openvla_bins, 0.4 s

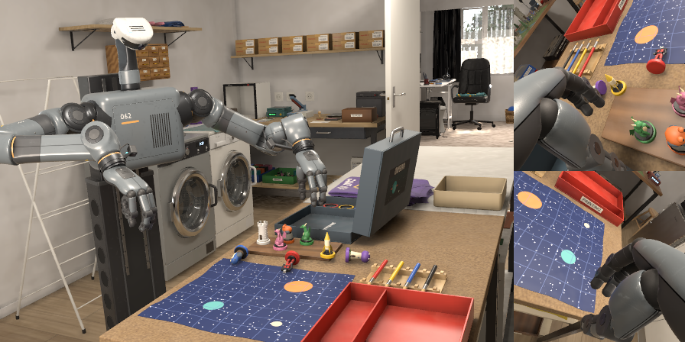R -275 119 1351, 5 98 19, 74 9 -66, 34, tips 17 21 124, 26 72 125, 6 72 125, -13 40 67. L 152 77 1661, 6 98 20, -39 -16 91, 70, tips 17 -3 125, 27 -89 125, 6 -89 125, -13 -40 67. Base. Camera 546, -5 -98 -19

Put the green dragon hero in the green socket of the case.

128 128 128 128 128 128 91 128 128 128 128 128 128 128 128 128 128 128 128 116 149 110 130 138 129 154 128 126 128 128 129 128 128 130 128 128 128 128 128 128 128
